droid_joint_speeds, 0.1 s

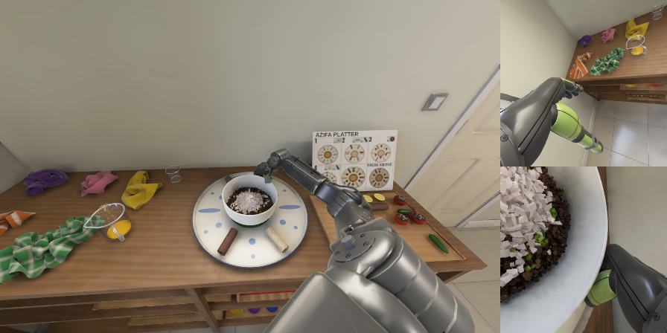R joints 27 54 -17 74 55 -60 -31, 526 -520 34, 0 -32 -95, 93 35 -12, 16, tips 15 25 124, 15 68 125, 7 43 69, -10 41 61, -21 40 55. L joints 49 113 -5 108 113 -90 15, 292 439 468, 0 0 -100, -100 0 0, 96, tips 15 12 123, 21 -106 124, 4 -106 125, -13 -107 122, -28 -104 102. Torso joints 461. Base. Head -40 37. Camera 88 -56 614, 61 -51 -60, -64 -77 0

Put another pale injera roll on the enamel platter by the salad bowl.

[0.00, 0.00, 0.00, 0.00, 0.00, 0.00, 0.00, 0.99, 0.000, 0.000, 0.000, 0.000, 0.000, 0.000, 0.000, 0.000, 0.000, 0.000, 0.000, 0.000, 0.000, 0.000, 0.000, 0.00, 0.00, 0.00, 0.00, 0.00, 0.00, 0.00, 0.00, 0.000, 0.000, 0.000, 0.000, 0.000, 0.000, 0.000, 0.000, 0.000, 0.000, 0.000, 0.000, 0.000, 0.000, 0.000, 0.000, 0.000, 0.000, 0.00, 0.00, 0.00]
